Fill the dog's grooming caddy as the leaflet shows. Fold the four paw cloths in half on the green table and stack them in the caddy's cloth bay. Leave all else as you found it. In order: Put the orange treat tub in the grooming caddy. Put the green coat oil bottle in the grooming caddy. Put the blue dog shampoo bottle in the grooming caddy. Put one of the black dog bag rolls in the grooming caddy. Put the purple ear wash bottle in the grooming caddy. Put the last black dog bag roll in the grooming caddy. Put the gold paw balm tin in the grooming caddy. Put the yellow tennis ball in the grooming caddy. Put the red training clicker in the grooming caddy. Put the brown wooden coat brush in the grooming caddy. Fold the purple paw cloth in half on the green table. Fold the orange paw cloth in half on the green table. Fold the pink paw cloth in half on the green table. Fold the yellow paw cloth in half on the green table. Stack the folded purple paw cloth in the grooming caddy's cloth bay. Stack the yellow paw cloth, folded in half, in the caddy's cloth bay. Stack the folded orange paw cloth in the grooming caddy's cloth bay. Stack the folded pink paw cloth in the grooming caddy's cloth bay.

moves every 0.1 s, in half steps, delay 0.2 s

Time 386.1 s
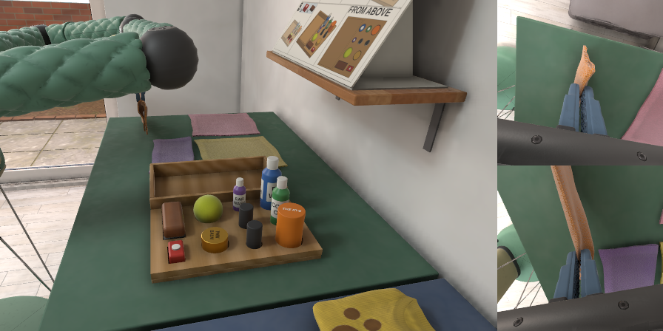C526 R413582534500600500597500526005e462526417 L401583577500600500597500526005e287546625

R501518497 L499518498
R503526498 L503526498
R509528499 L510528501
R518524503 L521522503
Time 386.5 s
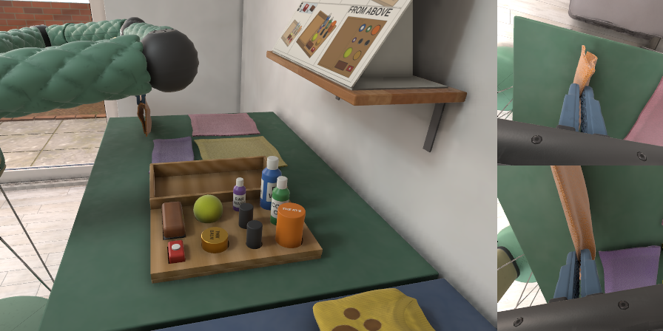C526 R413587534500600500597500526005e462528417 L402587577500600500597500526005e287546625

R529514505 L528514506
R536510508 L533508507
R538508507 L536506508
R536510508 L536508508
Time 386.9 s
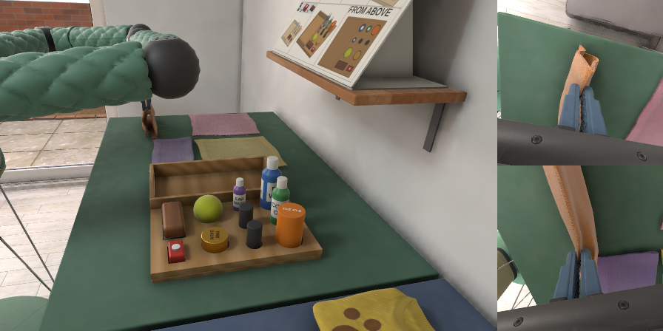C526 R419591536499600500597501526005e463531417 L407591579500600500597500526005e291548626

R533510507 L534510509
R533512507 L534512509
R533512507 L533512507
R532514506 L532514506e533506503
